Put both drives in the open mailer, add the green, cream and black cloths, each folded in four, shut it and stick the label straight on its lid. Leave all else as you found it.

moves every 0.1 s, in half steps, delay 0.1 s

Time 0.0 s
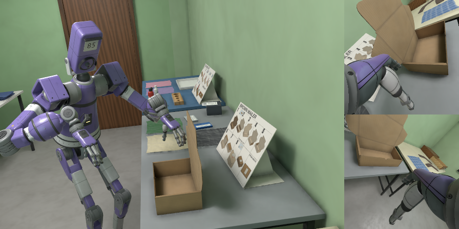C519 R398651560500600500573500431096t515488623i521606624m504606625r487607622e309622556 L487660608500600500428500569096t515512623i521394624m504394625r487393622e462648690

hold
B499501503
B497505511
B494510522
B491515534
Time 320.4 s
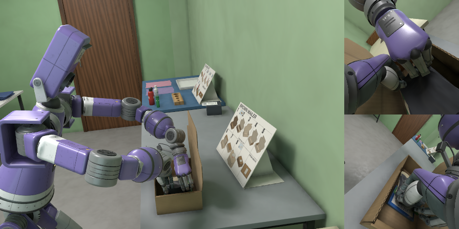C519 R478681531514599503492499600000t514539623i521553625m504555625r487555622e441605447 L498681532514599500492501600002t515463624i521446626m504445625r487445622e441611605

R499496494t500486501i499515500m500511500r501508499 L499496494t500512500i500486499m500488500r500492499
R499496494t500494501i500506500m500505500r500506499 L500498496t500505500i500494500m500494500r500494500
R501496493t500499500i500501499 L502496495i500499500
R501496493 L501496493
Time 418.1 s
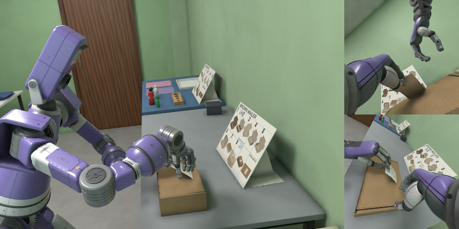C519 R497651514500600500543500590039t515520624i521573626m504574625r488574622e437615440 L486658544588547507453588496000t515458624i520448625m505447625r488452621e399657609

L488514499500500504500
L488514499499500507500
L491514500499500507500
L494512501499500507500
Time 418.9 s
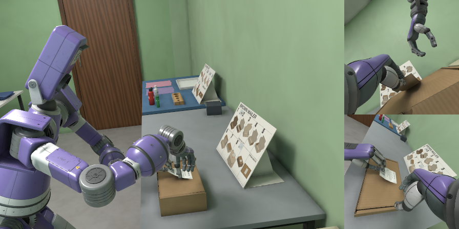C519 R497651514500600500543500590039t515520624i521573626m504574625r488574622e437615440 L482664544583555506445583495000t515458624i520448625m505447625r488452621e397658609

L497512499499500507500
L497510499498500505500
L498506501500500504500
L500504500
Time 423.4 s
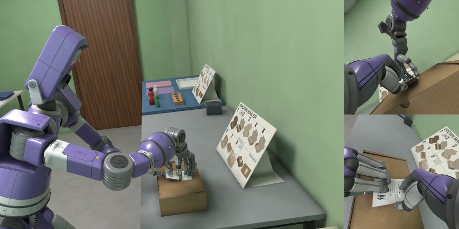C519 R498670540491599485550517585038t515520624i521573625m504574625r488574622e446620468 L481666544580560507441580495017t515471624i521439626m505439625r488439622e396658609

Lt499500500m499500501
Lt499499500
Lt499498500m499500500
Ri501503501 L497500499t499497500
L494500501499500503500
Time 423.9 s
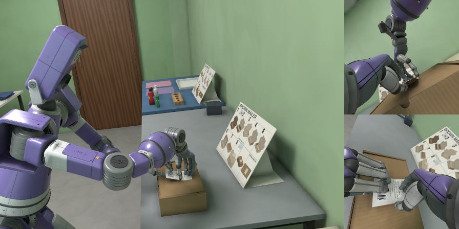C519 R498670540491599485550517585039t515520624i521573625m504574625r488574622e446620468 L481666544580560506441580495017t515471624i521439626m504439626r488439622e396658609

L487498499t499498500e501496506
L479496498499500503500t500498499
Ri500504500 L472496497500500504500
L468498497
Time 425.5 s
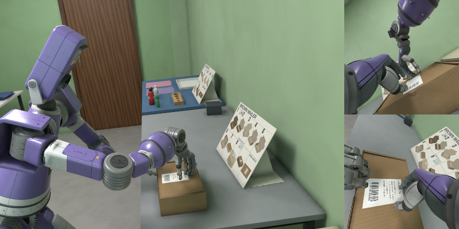C519 R498670540491599485550517585039t515520624i521575626m504573625r488574622e446620468 L469664546575565505435576495027t515474625i521432626m504432625r487431622e391658614

R496494500500506500500i500498500e501492493 L486496546499504507500
R491496500500512500500i500498499 L489500544499504507500
R487498501500518500500 L492506541501504506500
R483500501500522500500 L494514540501504506500
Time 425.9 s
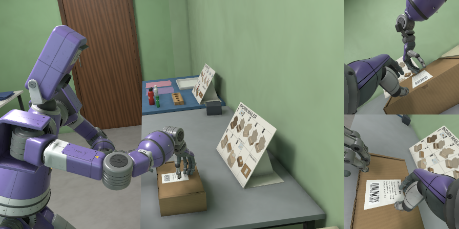C519 R496669540490599486555517582039t515520624i521574626m504574625r488574622e446619466 L466664556572569502431572497040t514481625i521426626m504426625r487425622e386651627

R481498502500524500500 L497516537501502506500
R477500504500524500500 L498520534501502506500
R476500504500524500500 L498522529501504506500
R477500504500522500500 L497520523499504507500
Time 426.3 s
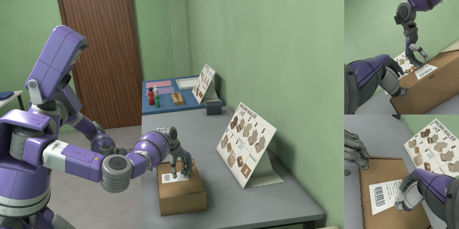C519 R492669541488599488567517573039t515520624i521573625m504574625r488574622e445620464 L465667563570572502428570499040t514481625i521426626m504426625r487425622e383647632

R479500503498522501500 L498518516
R481502502498522501500 L500516509499502503500
R484502503500524500500 L501516506
R484502503500524500500 L502514504
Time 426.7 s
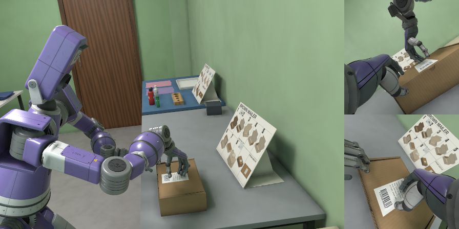C519 R488668542487598489577517561039t515520624i521573625m504574625r488574622e444621463 L465671566567574500426567500040t514481625i521426626m504426625r487425622e381644635

R484502503500524500500 L502514504
R484502503500522500500 L503514503
R486502504500522500500e502500504 L503514503
R488502503500520500500 L505512502
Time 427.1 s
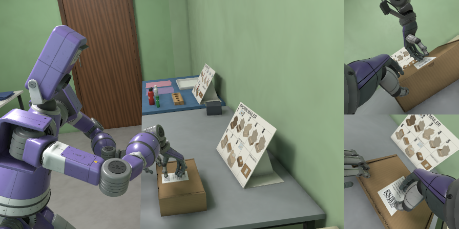C519 R485669542485599492587517547039t515520624i521573625m504574625r488574622e444623464 L465674567567574499426567500040t514481625i521426626m504426625r487425622e381644635

R490502502500518500500 L505510502
R491504504500514500500
R495502502500510500500 L503504501
R496502502
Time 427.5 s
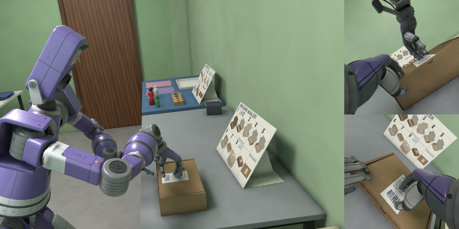C519 R483669543484599494592517535039t515520624i521573625m504574625r488574622e444624465 L466676568567574499426567500040t514481625i521426626m504426625r487425622e381645635

hold
hold
hold
L500504500e505496502
R500502500 L500506500
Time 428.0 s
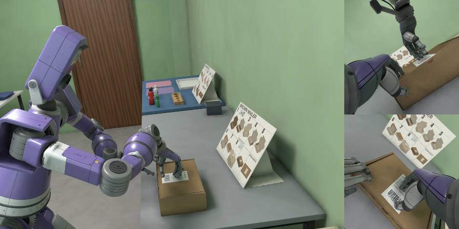C519 R482670543484599494593517533039t515520624i521573625m504574625r488574622e444624465 L466676568567574499426567500040t514481625i521426626m504426625r487425622e381645635

R500504500 L500506500
R500506500 L500504500
L500504500
Lm501501500
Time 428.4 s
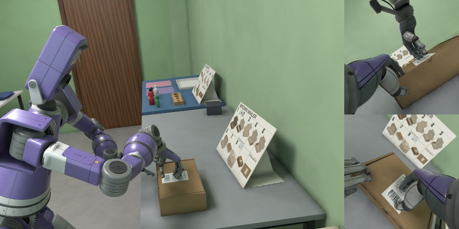C519 R482670543484599494593517533039t515520624i521573625m504574625r488574622e444624465 L466677568567574499426567500041t514481625i521425626m504425625r487425622e381644635

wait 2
R502500499
R504500500
R509500500 Lm500502500
R512500501i500500501 Li499501500
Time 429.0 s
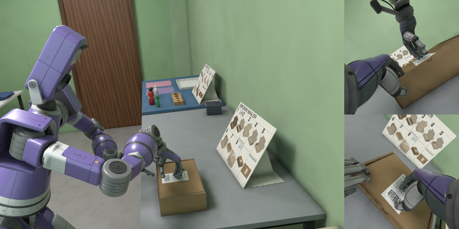C519 R483670543484599494593517533039t515520624i521573625m504574625r488574622e444624465 L466677568567574500426567500041t514481625i521425626m504425625r487425622e381644635

R513500501
R512500501
R509500500i501502500
R507502501 Lm500503500
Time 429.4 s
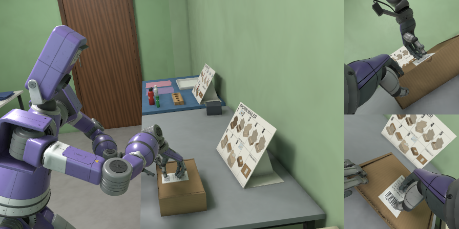C519 R485670543484599494593517533038t515520624i521572626m504574625r488574622e444624466 L466677568567574500426567500041t514481625i520426626m504425625r487425622e381644635

R504502500
hold
Ri500503500
Li501500500
Ri499503500
hold
L500504500m500503499
R500504500
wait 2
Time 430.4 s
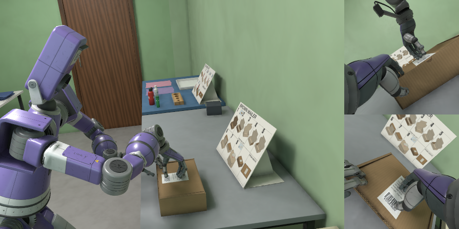C519 R486670543485599495593516533039t515520624i521574625m504574625r488574622e444624467 L466677568567574499426567500041t514481625i521426626m504425625r487425622e381644635

R503504501 L500504500m500504499
R506504499499500503500
R509504500i500502501
R512504501 Li499500500
R513504501 Lm500505499
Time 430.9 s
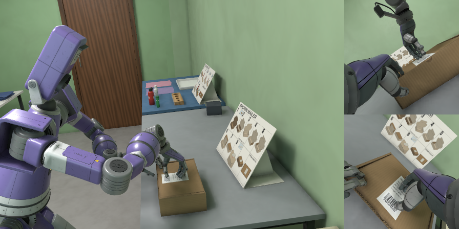C519 R487670544484598494593517533037t515520624i521571625m504573625r488574622e444623467 L466677568567574499426567500041t514481625i521425626m504425625r487425622e381644635

R513502501i500505501
R513502499i500506501 Li500501499
R509504500
R506504499i500506501
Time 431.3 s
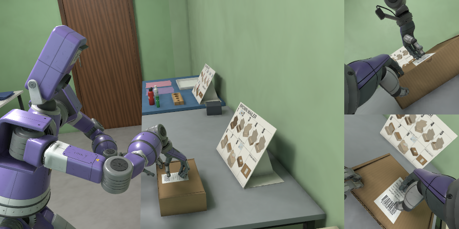C519 R489670544483598494593517533037t515520624i521571625m504573625r488574622e445623468 L466677568567574499426567500041t514481625i521426625m504425625r487425622e381644635

Ri500507501 Lm500506499
Li500500501
R502504499i501507500
R504504498i501508500 Lm501506499
R513504501
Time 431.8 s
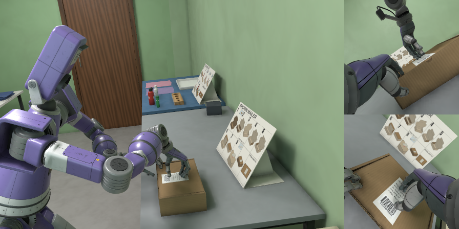C519 R489670544484598494593517533038t515520624i521573625m504573625r488574622e445623468 L466677568567574499426567500041t514481625i521426626m504425625r487425622e381644635

R525502502
R529502502i500506501 Li501500500
R528502503
R519504513
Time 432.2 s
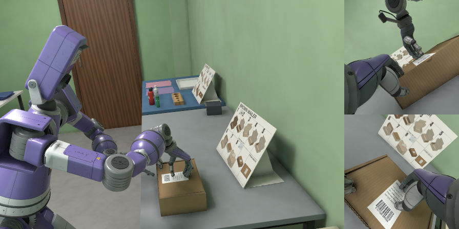C519 R494670544483598494593517533040t515520624i522575625m504574625r488574622e446622471 L466677568568574500426568500040t514481625i521426626m504425625r487425622e381644635

R508504523i499504501
R499504531 Li500500499m500506498
R495506528i500503501
R484506518
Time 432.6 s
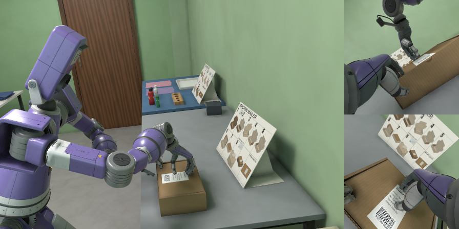C519 R495670548484599494593517533040t515520624i520576626m504574625r488574622e446622474 L466677568568574500426568500040t514481625i521426625m504425625r487425622e381644635

R470506507i501502501e499502492
R462508499i501500500 Li500500501
R461508496i501498500 Lm500506499
R461508496i501496499
